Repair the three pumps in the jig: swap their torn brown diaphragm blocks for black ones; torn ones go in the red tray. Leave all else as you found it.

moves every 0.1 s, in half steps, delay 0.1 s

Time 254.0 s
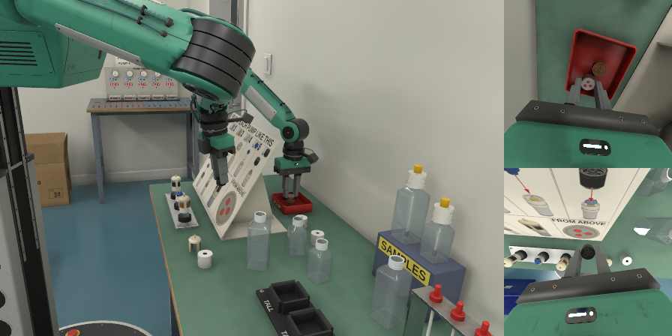C518 R479586489512599507556500417027e483506394 L536617539500600500408500460026e469510581

R420504579501470502500
R419506577502470499500
R421510576502470499500
R422516573500472500500
R432530562500474500500
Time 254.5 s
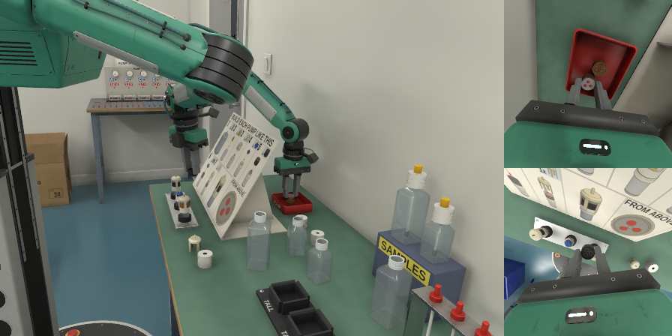C518 R457589511509599511577500437027e483511418 L536617539500600500408500460026e469510581

R449542547502478499500
R472544525502486499500
R491536504
R498526496501500502500
R499514498
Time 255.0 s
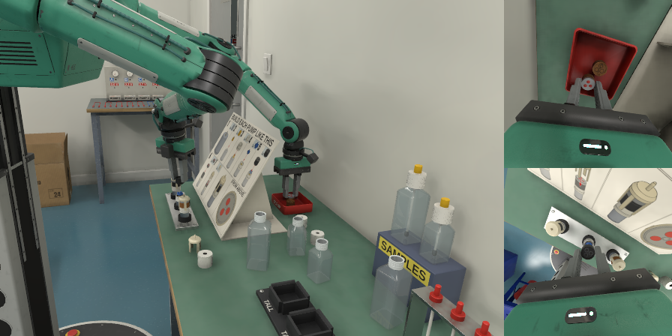C518 R448600520507599512585500448027e479517432 L536617539500600500408500460026e469510581

R499504498500500500500
hold
hold
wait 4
R498498496
hold
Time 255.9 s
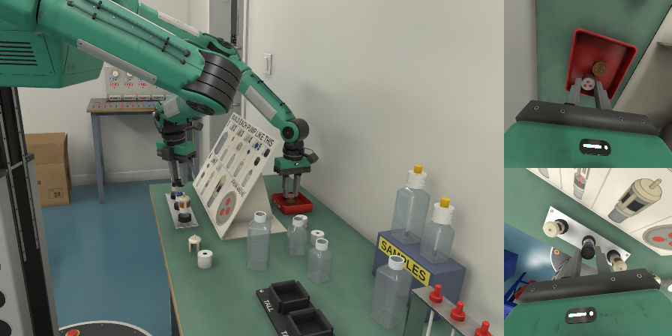C518 R448601520507599512585500448027e478518432 L536617539500600500408500460026e469510581

hold
hold
R498516496
R497530495
R496526495
R497516499
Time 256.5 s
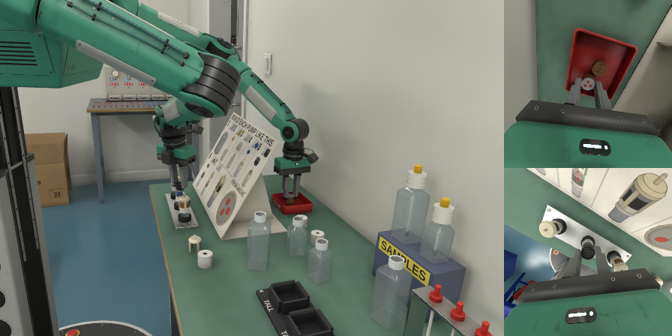C518 R448604519507599512585500448027e478520431 L536617539500600500408500460026e469510581

R499512498
R499512498
R497510499
R497508499
R496506497
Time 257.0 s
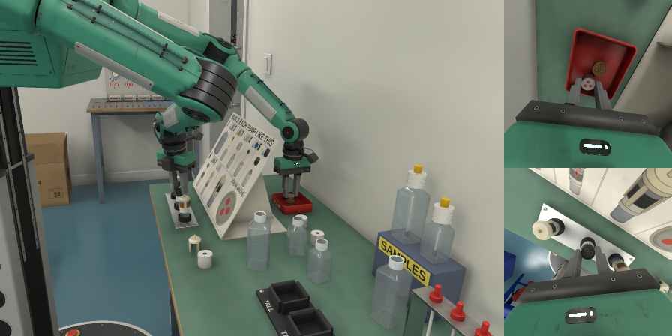C518 R448608519507599512585500448027e476522432 L536617539500600500408500460026e469510581

hold
hold
R499500498
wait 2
R499500498500500500515 L498490496
L498476496
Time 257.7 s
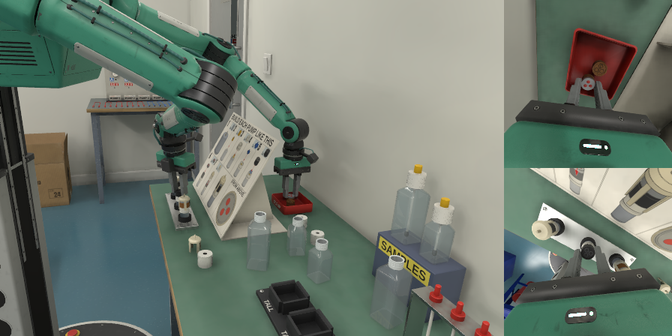C518 R448609519507599512585500448027e476522432 L536617539500600500408500460026e469511581

L499450498
L498426496
L499406498500498500500e504444527
R496496497 L497394499500496500500e501438530
R498480496 L499390498501496502500e498440528
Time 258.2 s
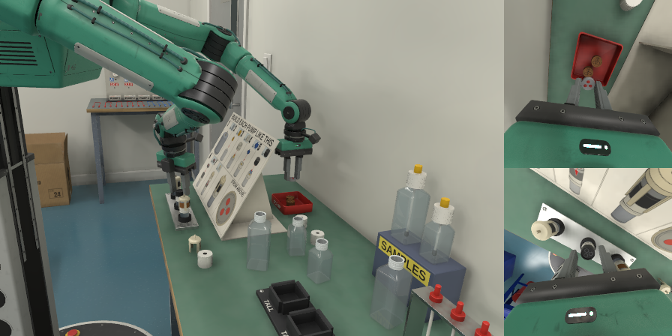C518 R448609519507599512585500448042e476522432 L536599539501600500409501459026e470501587

R501460493500502500500 L498392496501496502500e499448521
R509446469498506501500 L498392496e498448519
R519444439496512502503 L497394499500498500500e494450521
R525454414495516504500 L496390495500496500500e492448520
R529468399495516504500 L488392493e491450518
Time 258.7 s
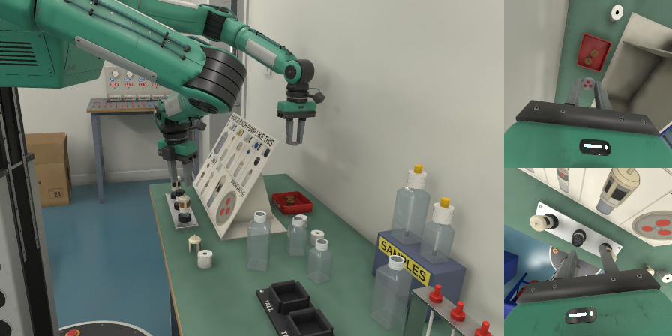C518 R451598510506599510582500442045e480516425 L535570539501600500410501456026e468485595

R532478396495514504500 L469400491500498500500e486454522
R533484393495516504500 L450410489500496500500
R533490395495516504500 L427434482
R533498393494516505500 L406462477499496503500e473480531
R532512396493516503500 L397492476e474488528
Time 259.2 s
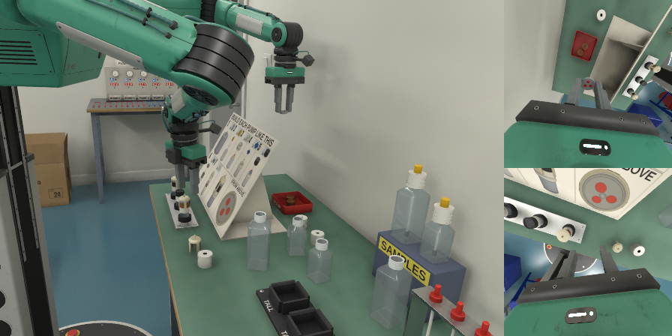C518 R461593482503600505572501431045e483508397 L522547536501600500411501453026e462473604

R530528401495516503500 L395512476501498502500
R521550425495514504500 L397526475501496502500
R511564455495512504500 L399532476
R504560480 L398536478498498501500e488516512
R501544493 L398536478498496501500e493514508
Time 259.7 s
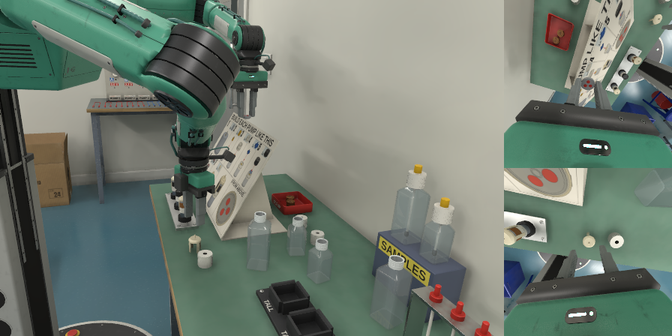C518 R467605462500600500562501422045e478509379 L494552530500600501413501451026e455473610

R497526499 L398534478
R497512499 L400536477500498500500
R499504498 L404540476500498500500
L408548476499496503500
L413558480e510546484
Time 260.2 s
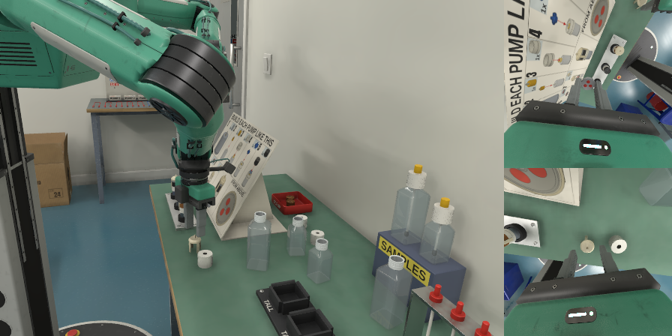C518 R467611462500600500562500422045e477513380 L468564524501600500414501448026e454480612

R498498501 L421568483500498500500e511552481
L435580485500496500500e508562480
L447590488e504568480
L467586492500498500500e500562482
L483578497500498500500e497550486
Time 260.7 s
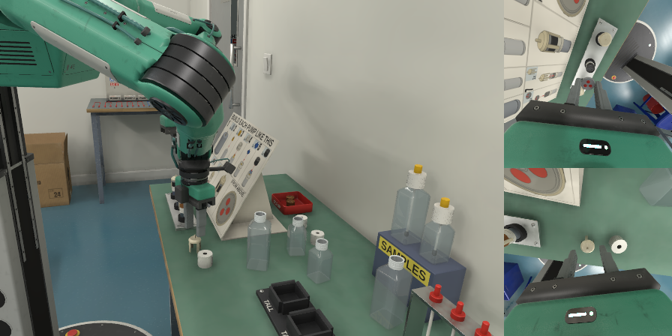C518 R467611462500600500562500422045e477512380 L450586520500600500416500446026e456496607

L492564497e497536490
L497544499e498524492
L497524499e500512496
L497512499
hold
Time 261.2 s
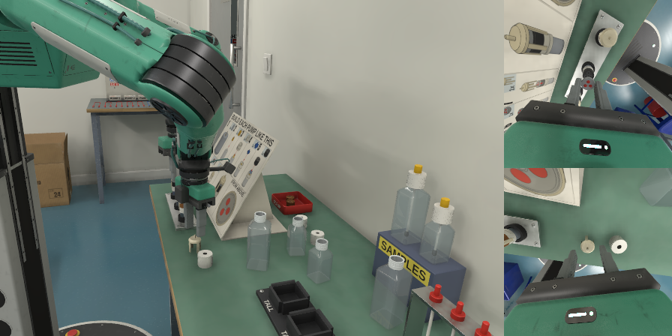C518 R467611462500600500562500422045e477513380 L449599520500600500416500445026e456506604

hold
hold
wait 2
R497514499 L500510500500498500500
R497530499 L499520498
R498536501 L499524498500498500500
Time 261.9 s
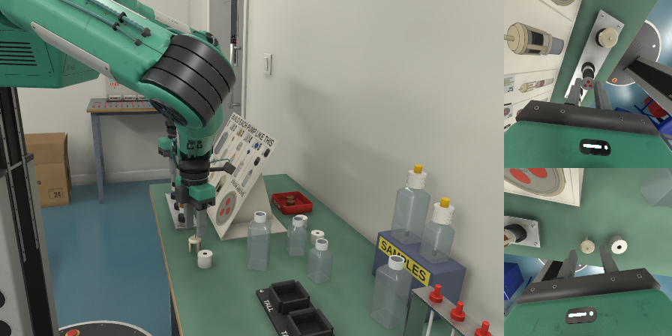C518 R467612462500600500562500422045e476513380 L449600520500600500417500445026e456506603

R498534501 L499524498500498500500
R497522499 L497520499
R497508499499500498460 L497512499
R499502498499500498460 L497506499
R497500499500500500468 L497506499
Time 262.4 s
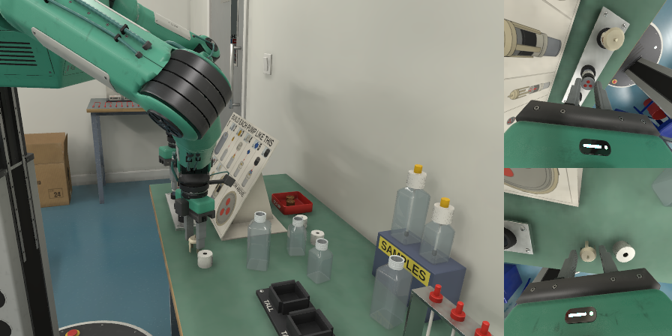C518 R467619462500600500562500422032e475517382 L449606519500600500417500444026e455510602

hold
L500500500
hold
hold
hold
L499500498500500500516
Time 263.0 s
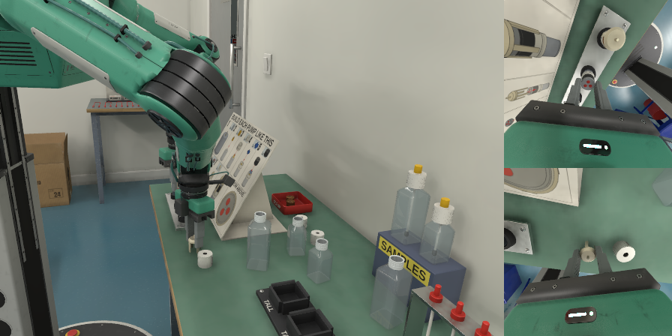C518 R467619462500600500562500422030e475517382 L449607519500600500417500444026e455510602

hold
hold
L497498499
R499494498 L497490499
R499484498 L497478499
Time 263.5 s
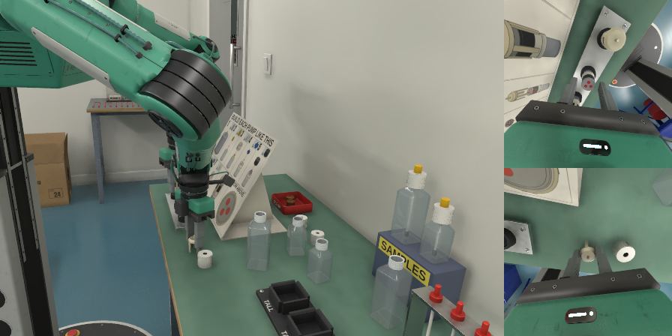C518 R467619462500600500562500422030e475517382 L449607519499600500417500444042e455511602

R498466505 L498468501497494495500
R494444514 L495462504493486486500e480486527
R488430530 L489466510488482479500
R481428552 L482472518487480477500
R477434571 L476480525486478476500
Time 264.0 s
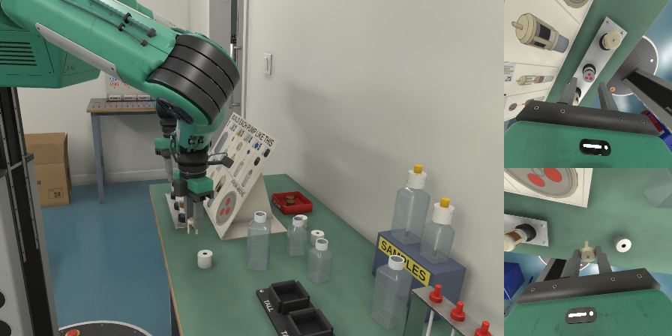C518 R466606467500600500562500422030e478512383 L448599521511599494424505435042e450508608

R473444582 L474488528486478476500
R471454587 L471494527486478476500
R468462589 L470498526486478476500
R468468589502500499500 L468498520486478476500
R469470591 L465498510486478476500
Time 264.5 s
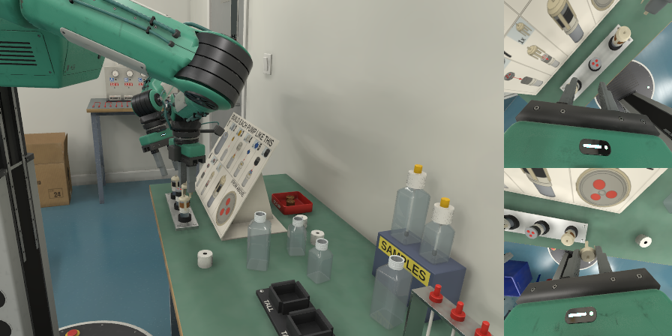C518 R458593490500600499562500422030e483511403 L441597529536592486442510420042e429511621

R469474591 L462500503486478476500e451526508
R467480592e489514592 L461500497486478476500
R470494586 L462498490486478476500
R474512570 L463496487486478476500
R482528546 L464496484486478476500
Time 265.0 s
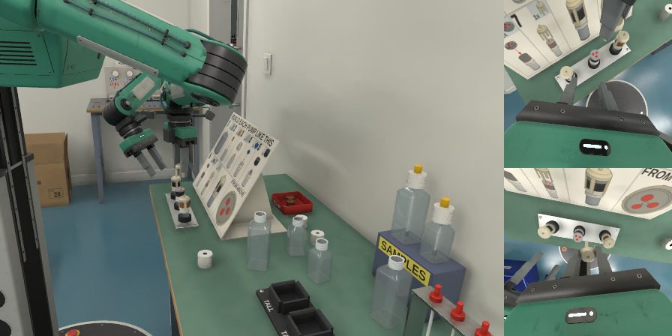C518 R450589515500600500562500422030e481514428 L430597529559579484463509408042e415520623

R492536520 L464498480486478476500
R496530502 L464498477486478476500
R500518496 L464496477487480477500e474556466
R498508496 L471496481489482481500
L478498486492486484500
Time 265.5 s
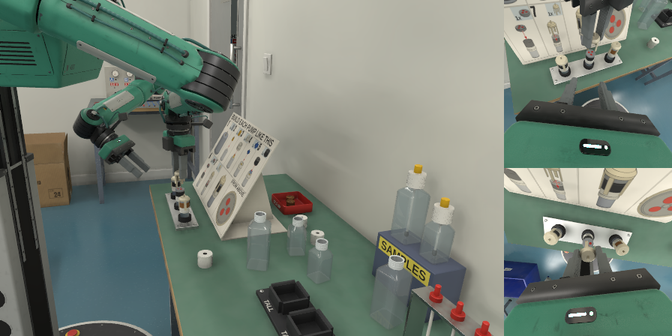C518 R448596519500600500562500422030e478518434 L421596524577562489484502401042e406536615

L485498492496492491500
R499498498
L498500496
hold
hold
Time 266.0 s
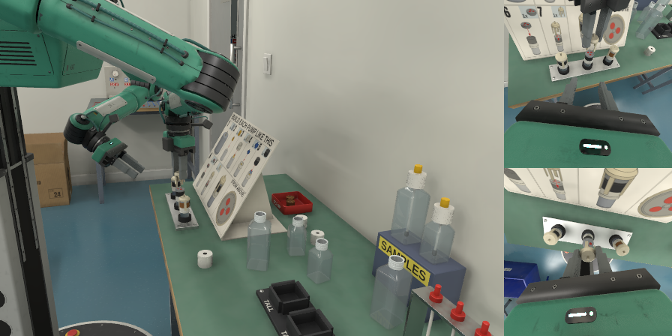C518 R448596520500600500562500422030e478518435 L418597522581558491489500401042e403541612

hold
R498510496
R498520496498500501500
R499518498
R499512498
R499510498
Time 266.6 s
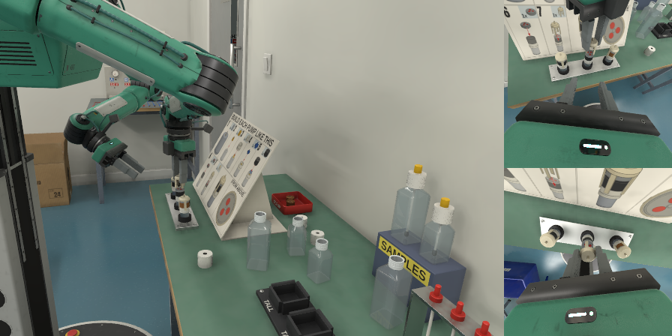C518 R448600519500600499562500422030e477520435 L419597522581558491489500401042e403541612

R498510496
hold
R497500499
hold
hold
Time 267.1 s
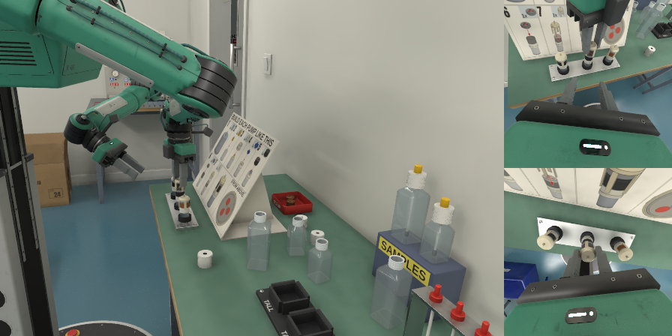C518 R448602519500600499562500422030e476521435 L419597522581558491489500401042e403541612

R499508498
R499518498
R496524497
R496524497
R499520498
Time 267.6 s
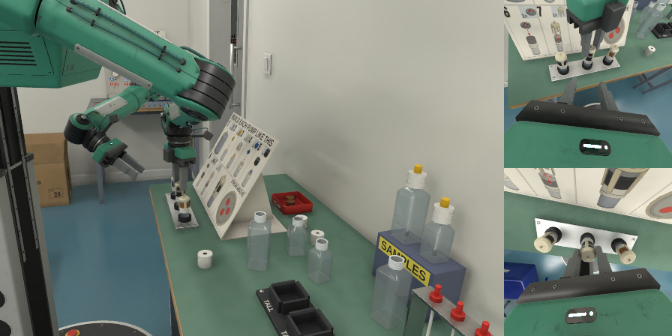C518 R448606519500600499562500422030e475522435 L419597522581558491489500401042e403541612

R499518498
R499522498
R499528498
hold
L500498500
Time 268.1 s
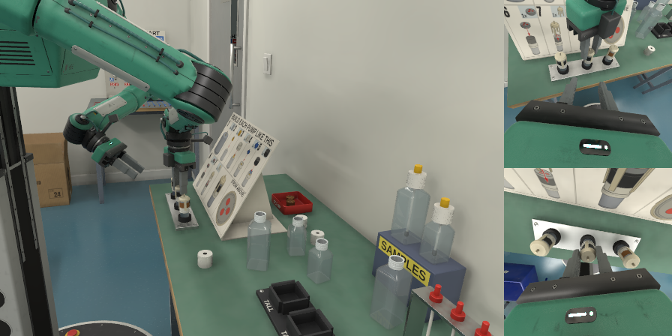C518 R448609520500600499562500422031e474524436 L418597522581558491489500401042e403541612

R498520496
hold
R498518496
R498512496
R498504496500502500500
R498502496500506500500
R498502496500510500500
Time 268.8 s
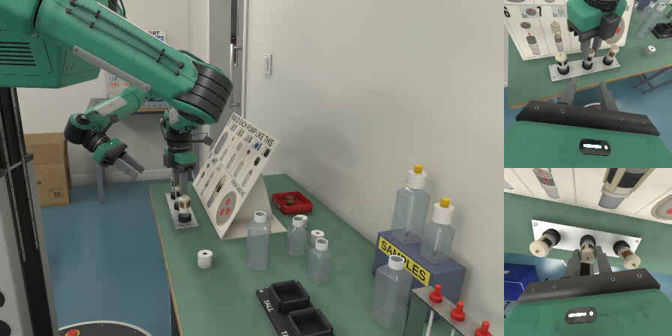C518 R448609520500600500562500421030e475524436 L419597522581558491489500401042e403541612

R498502496499512498500
R498502496499512498500
R498502496498514501500
R498502496498514501500e494512496
R498502496500512500500
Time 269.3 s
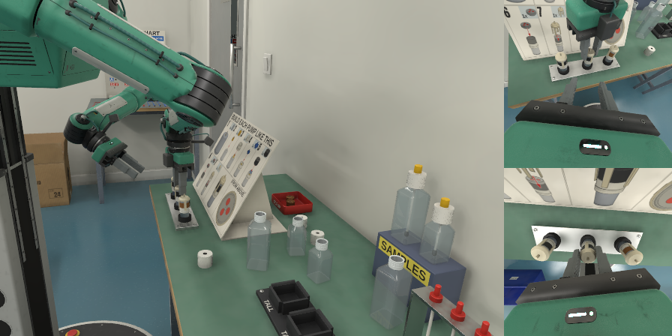C518 R448609520499600499552500415030e474525435 L418596522581558491489500401042e403541612

R498500496500512500500
R498500496500514500500
R499500498500514500500
R499500498500512500500
R498500496500512500500
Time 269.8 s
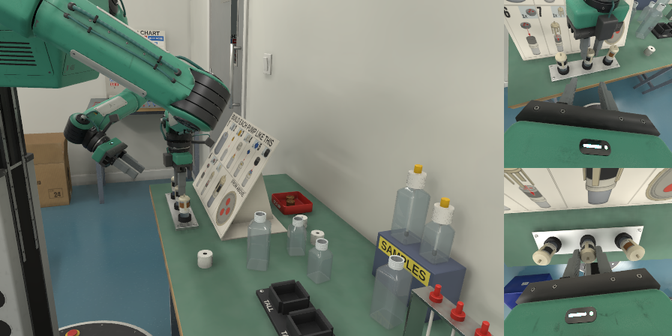C518 R448609520499600500542500409030e473527434 L418596522581558491489500401042e403541612

R498500496499512498500
R499500498497510499500
R499498498498508501500
R498498496500508500514
hold
